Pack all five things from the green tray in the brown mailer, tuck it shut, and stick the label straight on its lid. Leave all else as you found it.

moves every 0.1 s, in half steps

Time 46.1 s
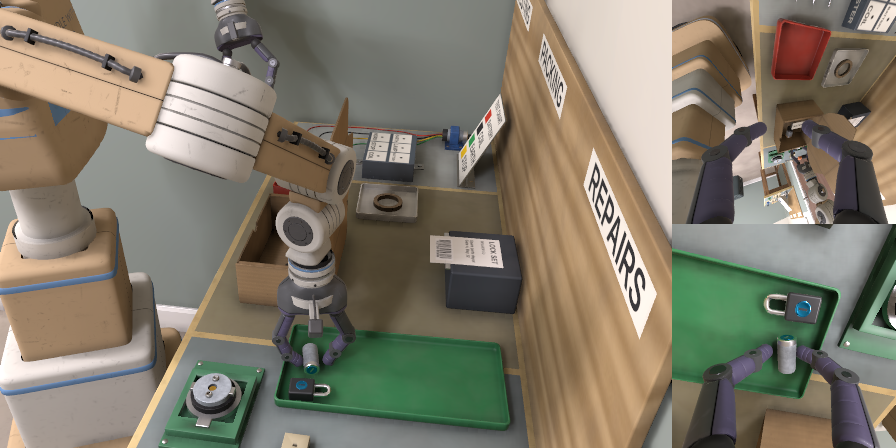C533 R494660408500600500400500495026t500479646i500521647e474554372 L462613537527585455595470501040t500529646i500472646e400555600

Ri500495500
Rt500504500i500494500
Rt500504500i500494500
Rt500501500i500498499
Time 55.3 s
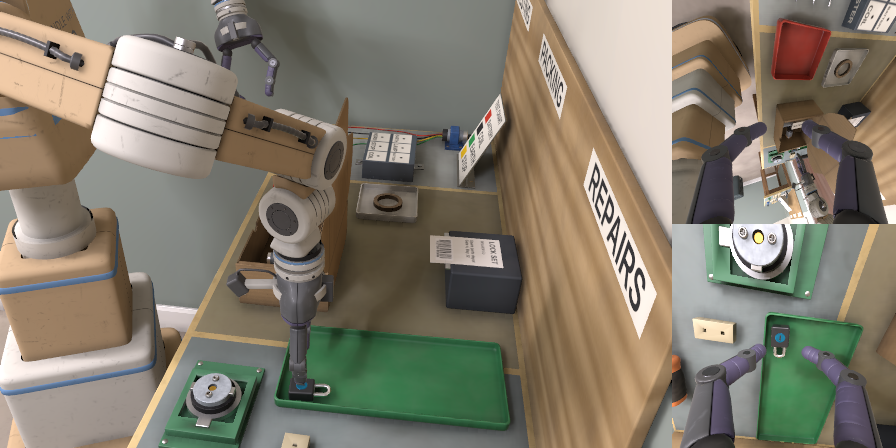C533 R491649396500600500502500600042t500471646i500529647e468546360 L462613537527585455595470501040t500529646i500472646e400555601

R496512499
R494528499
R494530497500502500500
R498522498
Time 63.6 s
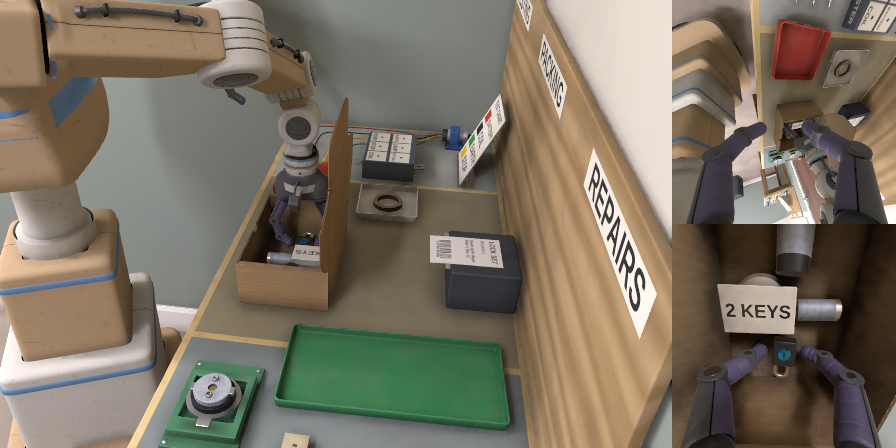C533 R487660480500600500401500514038t500473646i500527647e468559438 L462613537527585455595470501040t500529646i500472646e400555601

R497492495
R499492496
hold
hold
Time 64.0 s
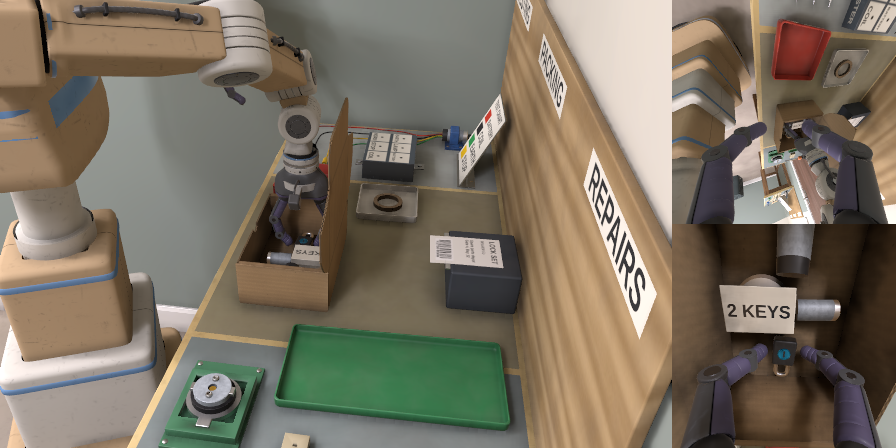C533 R487659479500600500401500514038t500473646i500527647e468558438 L462613537527585455595470501040t500529646i500472646e400555601

hold
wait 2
R497498493
hold
hold
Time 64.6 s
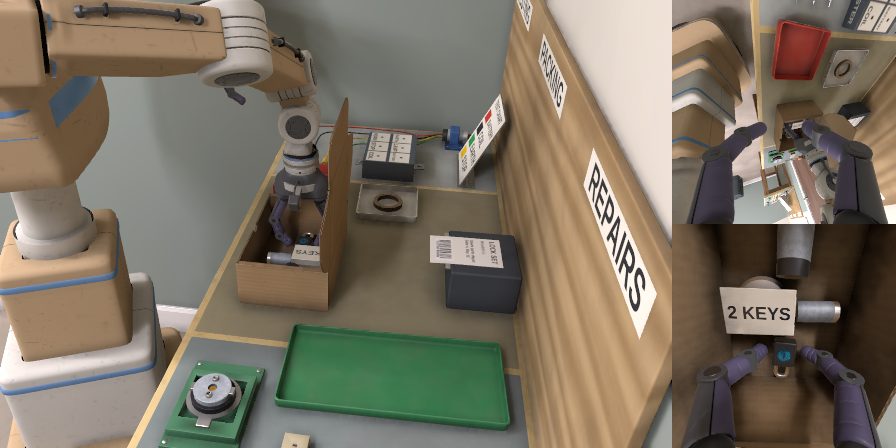C533 R487660479500600500401500514038t500473646i500527647e469558437 L462613537527585455595470501040t500529646i500472646e400555601

hold
R496474497e503492492
R497450495
R499426496
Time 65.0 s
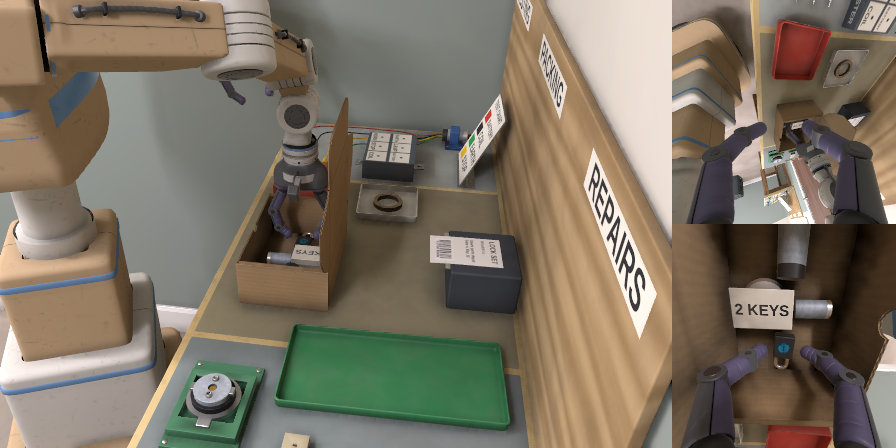C533 R487653479500600500401500514038t500473646i500527647e470556435 L462613537527585455595470501040t500529646i500472646e400555601

R494410497t500505500i500494500
R486396498
R476388498t500505500i500494500
R469386501t500505500i500494500
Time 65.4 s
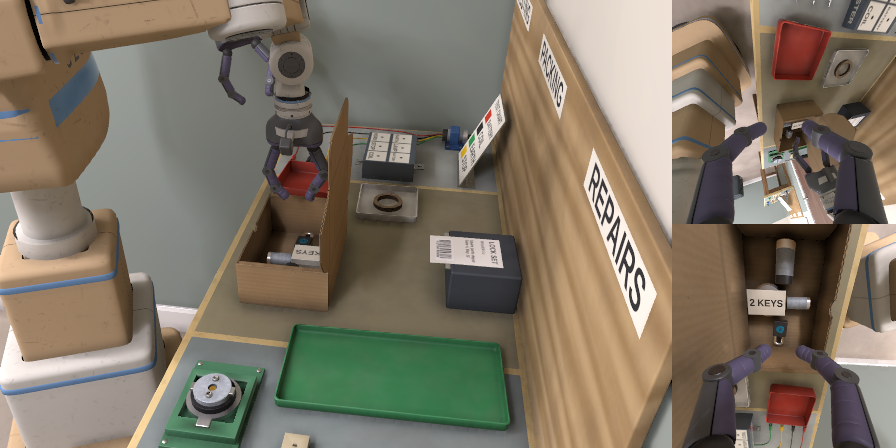C533 R484632479501600500401501514027t500478646i500521647e473542431 L462613537527585455595470501040t500529646i500472646e400555601

R465398502t500505500i500494500e493422495
R471422501t500505500i500494500e488432500
R480448499t500505500i500494500e487450504
R488474498t500505500i500494500
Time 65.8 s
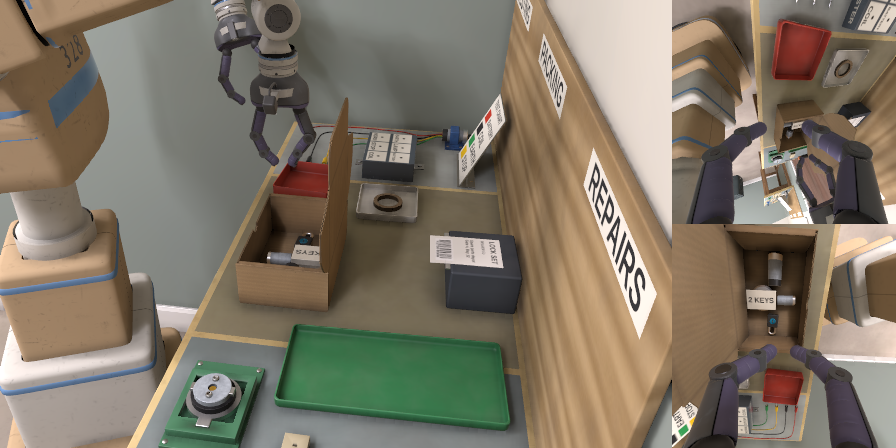C533 R480618480501600500401501514013t500484646i500514647e472529430 L462613537527585455595470501040t500529646i500472646e400555601

Rt500505500i500494500
Rt500505500i500494500
Rt500505500i500494500
Rt500505500i500494500 B500500499
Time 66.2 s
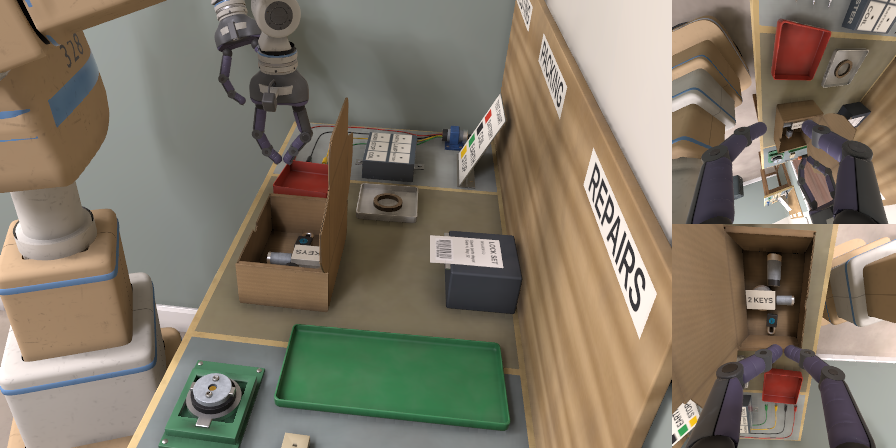C533 R479618480500600500401500514000t500491646i500507647e471528430 L462613537527585455595470501040t500529646i500472646e400555601

Rt500505500 B500499491
Rt500504498i500493497 B500498477
Rt500507497i500489495 B500497460
Rt500504498i500493497 B500496445
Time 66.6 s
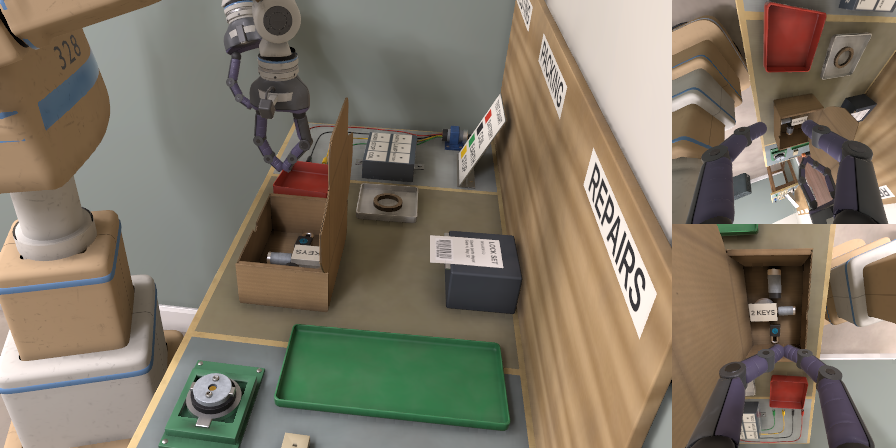C533 R480618471500600500402500522000t500493646i500505647e469528424 L467613530524585453595470493040t500529646i500472646e409555598

B500494436
B500494430
Ri500494497 B500494429
B500494430
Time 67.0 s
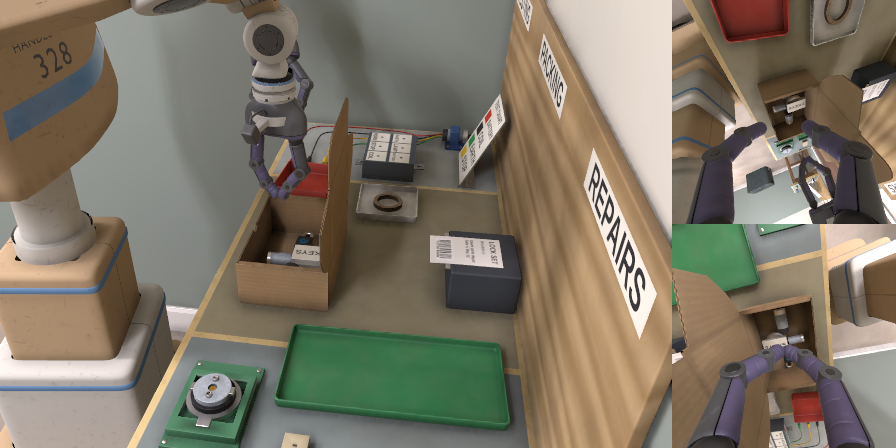C533 R480618449500600500409500541000t500493646i500505647e460528406 L479613509514585449592470475040t500529646i500472646e434555589

Rt500503498 B500494438
Ri500495497 B500496451
B500497465
Rt500503499i500495498 B500499483
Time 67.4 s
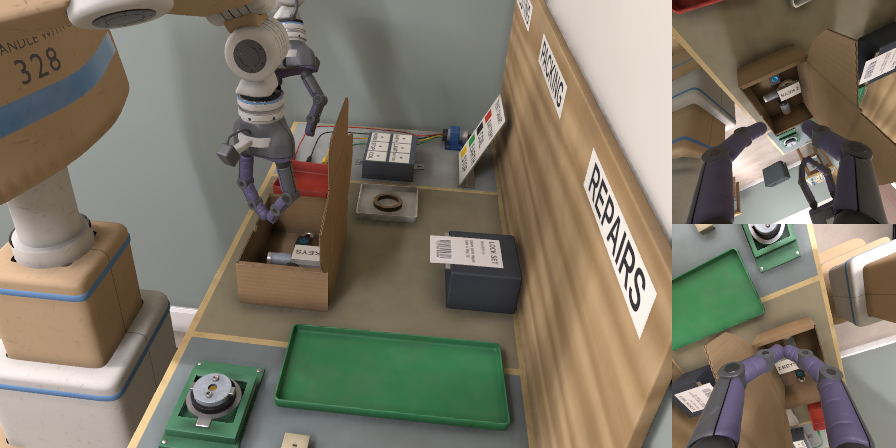C533 R478618435500600500415500552000t500493645i500505646e451528393 L484613495507585448588470463040t500529646i500472646e452555578

hold
Ri500495498
hold
hold
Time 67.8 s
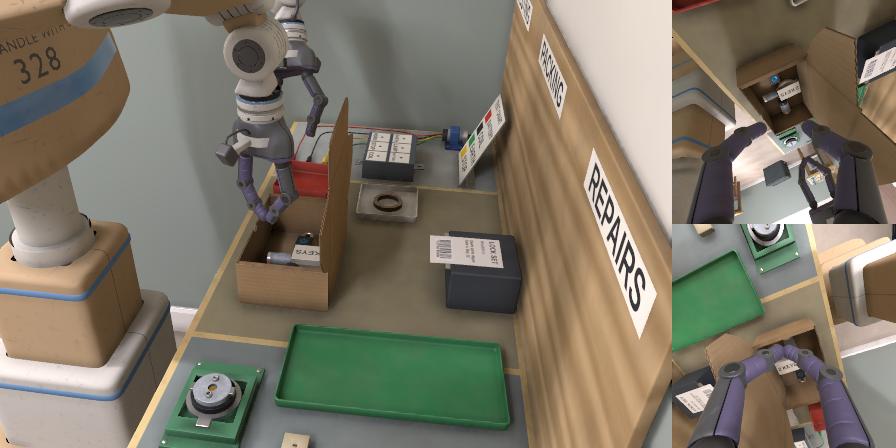C533 R478618436500600500415500552000t500492646i500505647e450528393 L484613495507585448588470463040t500529646i500472646e453555578

Rt500502499
hold
hold
R500496478507490493500i500496498 L498476488502496502500t500495500i500504500
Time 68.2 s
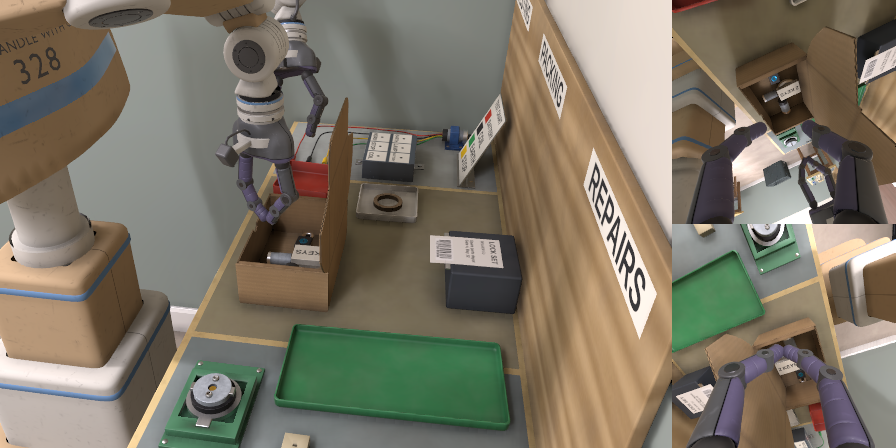C533 R478618436500600500414500552000t500492646i500505647e450528393 L484613495507585448588470463040t500529646i500472646e453555578

R504494454518478487500 L503452472502492502500
R509492420530462479500 L506422452503488505500t500495500i500504500e539440460
R512492403537452474500 L508404440505484507500t500495500i500504500e541408450
R518494402542448468500 L513392433507482509500t500495500i500504500e539392435
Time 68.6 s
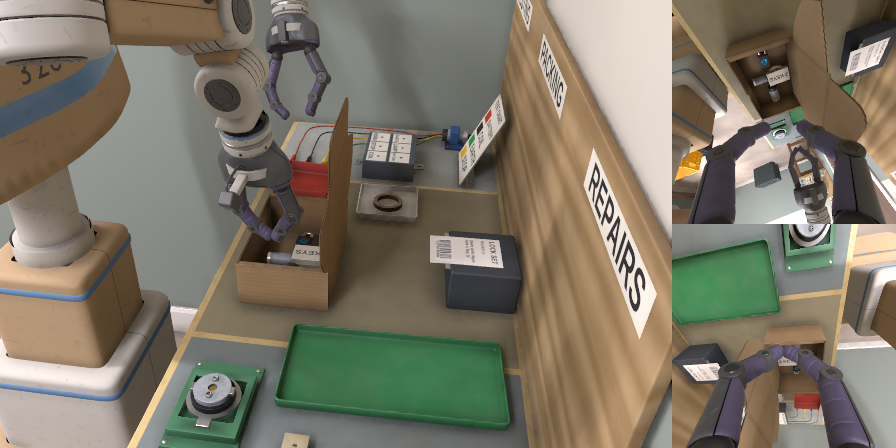C533 R481616420513596523404506526000t500492646i500505647e446528366 L486597486509587451592474471028t500522646i500477646e460544571

R528500417544446467500 L526396431507480509500t500495500i500504500e533396420
R549514461542448468500 L553434434505480509500t500495500i500504500e529420412
R566524503537452472500 L577472442503482509500t500496500i500504500e525446407
R562524518528462476500 L574494457503486505500t500496500i500504500
